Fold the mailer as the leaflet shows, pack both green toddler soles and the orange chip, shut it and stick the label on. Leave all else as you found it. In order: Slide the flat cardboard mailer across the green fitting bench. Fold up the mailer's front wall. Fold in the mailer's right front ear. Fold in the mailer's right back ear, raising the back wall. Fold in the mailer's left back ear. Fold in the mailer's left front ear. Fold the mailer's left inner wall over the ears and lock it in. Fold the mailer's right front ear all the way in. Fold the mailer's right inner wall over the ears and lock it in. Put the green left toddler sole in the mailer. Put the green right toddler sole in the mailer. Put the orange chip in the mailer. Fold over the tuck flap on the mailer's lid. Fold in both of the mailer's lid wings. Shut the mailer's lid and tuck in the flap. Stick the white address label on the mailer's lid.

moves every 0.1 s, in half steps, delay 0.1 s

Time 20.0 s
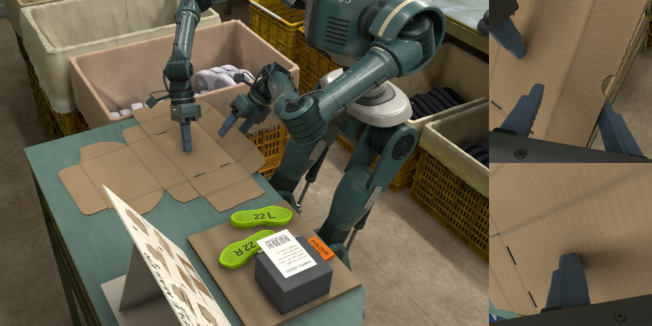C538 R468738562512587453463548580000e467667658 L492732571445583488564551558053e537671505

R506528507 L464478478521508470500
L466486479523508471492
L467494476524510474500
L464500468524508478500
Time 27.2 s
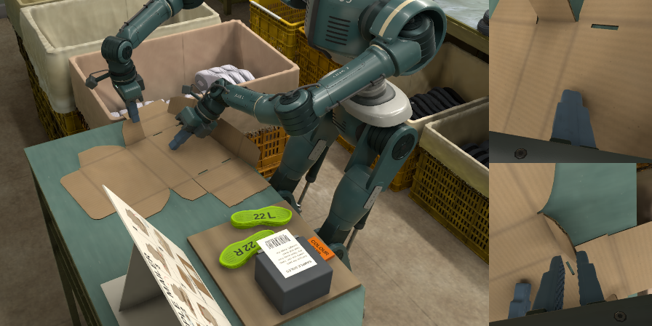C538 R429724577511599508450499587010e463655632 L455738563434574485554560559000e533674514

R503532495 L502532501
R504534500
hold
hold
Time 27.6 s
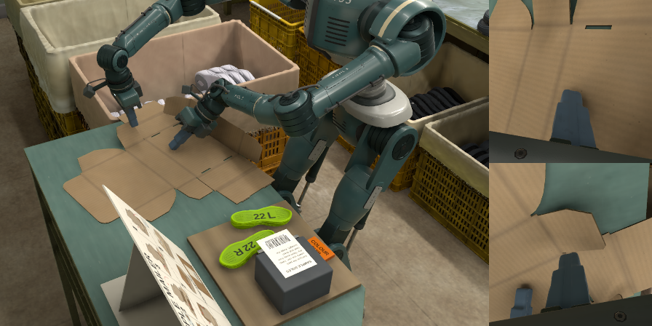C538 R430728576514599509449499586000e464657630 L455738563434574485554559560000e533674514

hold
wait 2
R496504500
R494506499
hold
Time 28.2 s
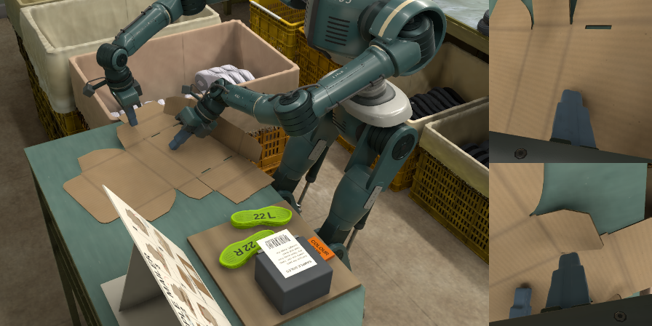C538 R429728576514599509449499586000e464657630 L455738563435574485554559560000e533674514

hold
hold
R490504502488494497515
R482506505478488496529
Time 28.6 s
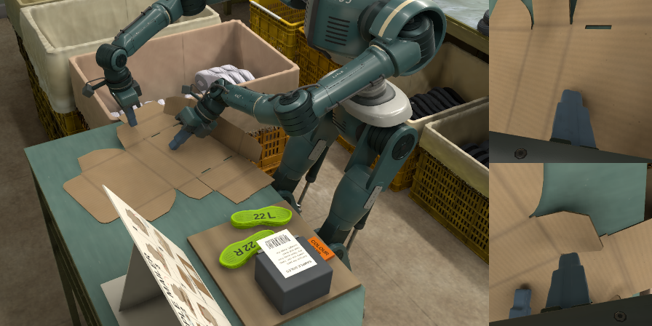C538 R429728576515599506448502585000e464657631 L455738563435574485554559560000e533674514

R478506509473486496500e495502539
R479506508473486496534
R479504508473486496500
R479506508473486496531
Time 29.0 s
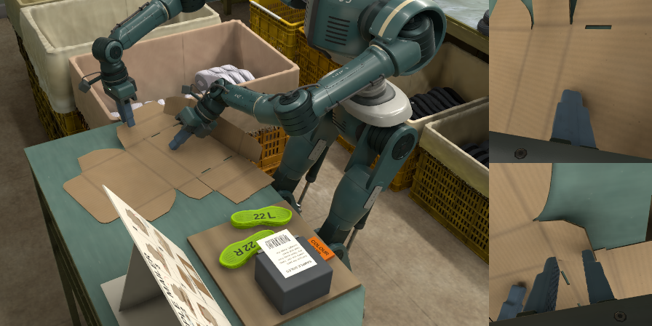C538 R425728578517598489440520577036e463659639 L455738563435574485554559560000e533674514

R479506508473486496500
R482508505473486496500
R489524499475492493500
R497540492479498488500
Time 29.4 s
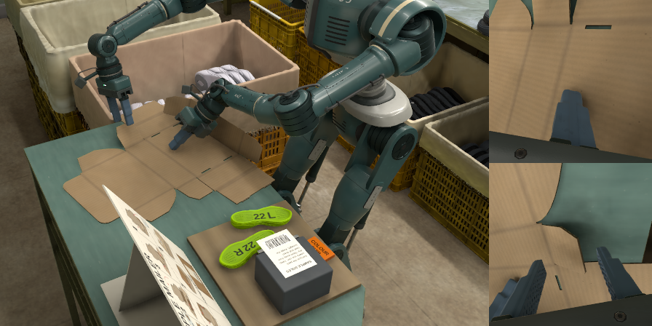C538 R422730579522593472434536566058e464662642 L455738563435574485554559559000e533674514

R508538484489500490500
R512520479
R515500474506496496500
R513486473516494494489
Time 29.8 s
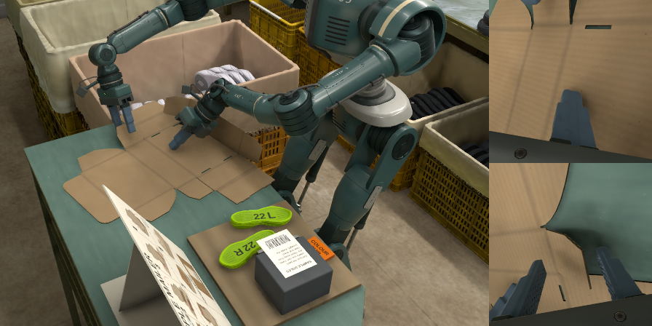C538 R424734575527591469435541564058e465665638 L455738563435574485554560559000e533674514

R512478475522494499500
R514478480526496506484
R514484484529496509500
R514488484530496512487
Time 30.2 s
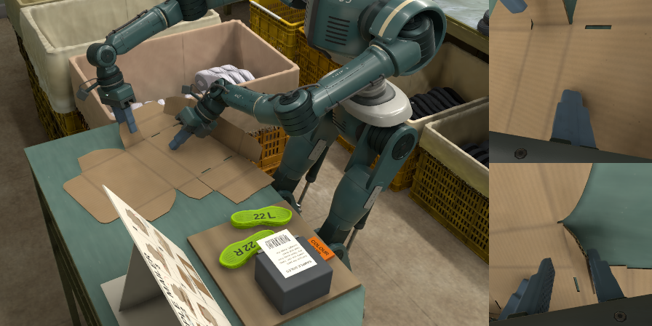C538 R428729571525596486432527568038e464661630 L455738563435574485554560559000e533674514

R509492486529498514500e501474465
R506496487526500515485
R501498485524500514500
R496502485524498511484
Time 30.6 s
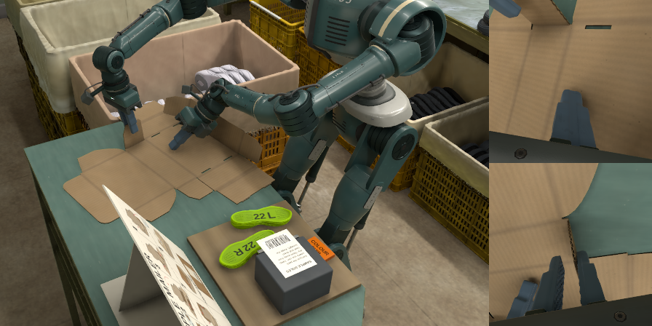C538 R430727568515599506430506571014e465657622 L455738563435574485554560559000e533674514

R492504494
R490504502505500503500
hold
R495506502
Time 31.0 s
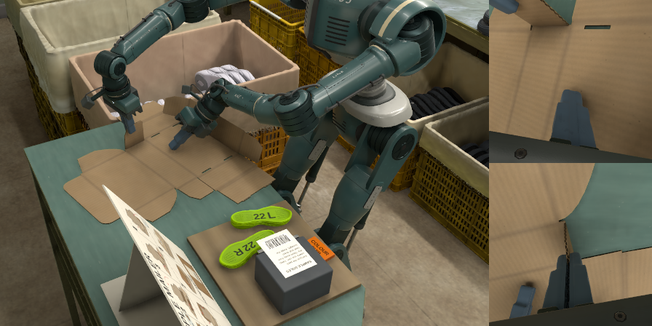C538 R429727567511599513429499571001e467656618 L455738563435574485554560559000e533674514

hold
hold
R496506505500504500500 L502524501
R496506509500510500500 L502518501
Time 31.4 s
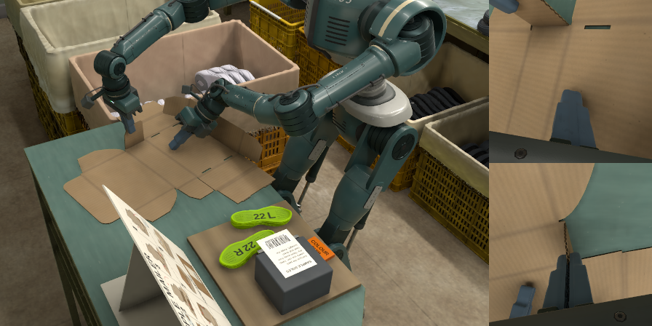C538 R429727567512599512430500571001e467656618 L455738563435574485554559560000e533674514

R498506519500518500500 L502516501
R501506527500526500500
R503506530500530500500
R504506529500530500500
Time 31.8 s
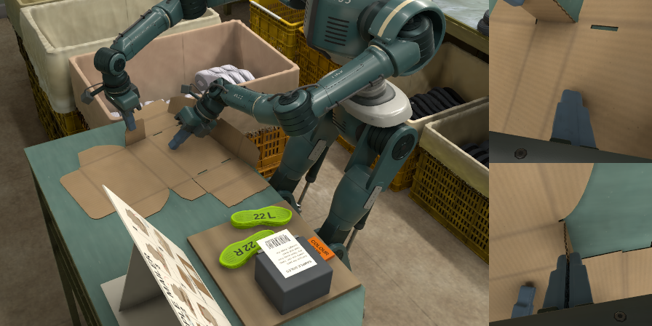C538 R429727572514599510441500581001e464656625 L455738563435575486555559560000e533674514

R503506521502524501500
R502506514502518501500 L504518497
L504526497
R497506501500502500500 L505534498
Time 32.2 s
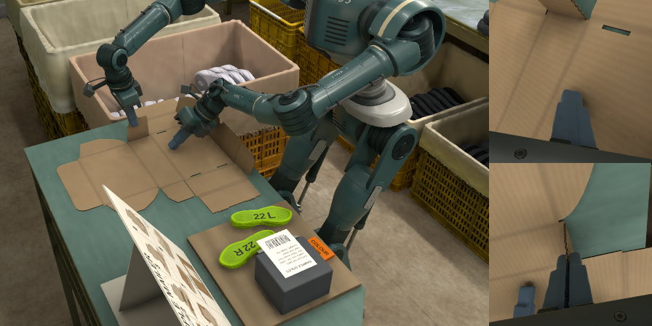C538 R430727575515599508450500587001e464656630 L454738563435574486555559560000e533674514

L504536500
hold
hold
R510496507497500505509
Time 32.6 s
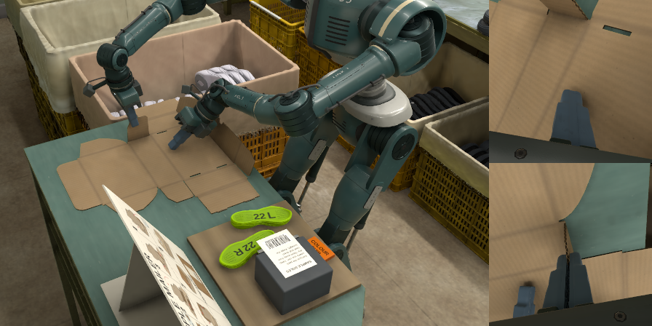C538 R430727575515599509450500586001e464656630 L455738563434574486554560559000e533674515

R525488518495498511500e488478567
R536486526492498512500
R543490527493498510500
R545498526495498511509
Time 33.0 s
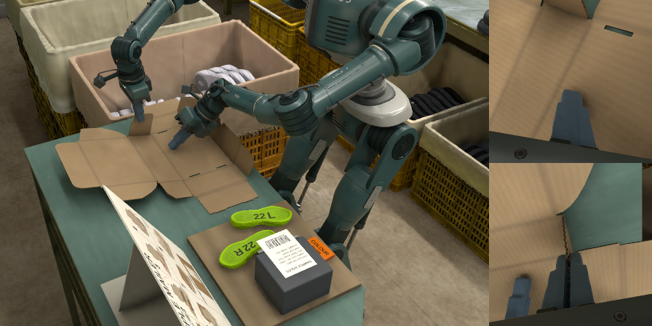C538 R436724579504600503450500587003e462653644 L455738563434574486554560559000e533674515

R545506526495498511500
R543516527495498511500 L505536498503500493500
R543522527495498511500
R541532526495498511500
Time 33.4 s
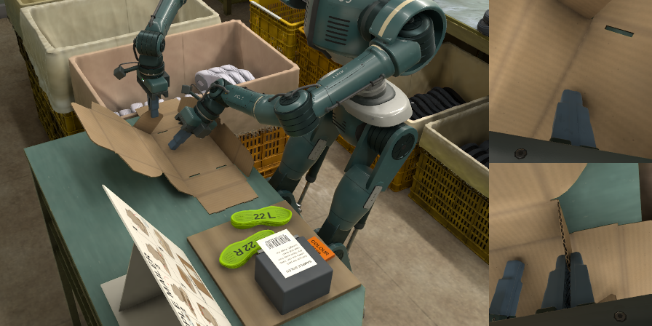C538 R445725584495600497450500587003e463652656 L455738563434574486554559560000e534674514

R536538526495498511500
R532544522495498511500
R526546519496496509500
R510538516501484503500e504506511
